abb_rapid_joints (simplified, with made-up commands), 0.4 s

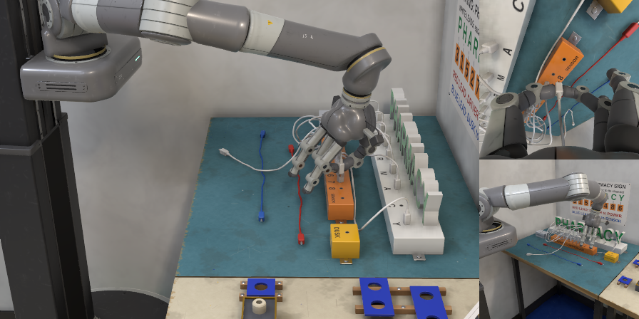R joints 45 79 67 77 146 -91 13, 662 -70 893, -17 15 -97, -79 -61 5, 6, tips 0 -17 157, 30 95 176, 0 13 159, -30 96 176. Torso joints 837. Base. Camera 751 -1593 1660, -18 88 -44, 98 19 -3
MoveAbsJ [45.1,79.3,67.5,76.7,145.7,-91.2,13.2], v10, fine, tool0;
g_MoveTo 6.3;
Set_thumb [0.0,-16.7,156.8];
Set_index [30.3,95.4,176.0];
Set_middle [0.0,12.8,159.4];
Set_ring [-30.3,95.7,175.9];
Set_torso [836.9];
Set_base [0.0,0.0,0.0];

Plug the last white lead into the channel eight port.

MoveAbsJ [43.0,81.7,66.8,73.6,146.9,-91.8,11.9], v60, fine, tool0;
g_MoveTo 0.0;
Set_thumb [0.0,-1.2,147.7];
Set_index [30.3,95.1,176.0];
Set_middle [0.0,-11.6,143.5];
Set_ring [-30.3,94.9,176.2];
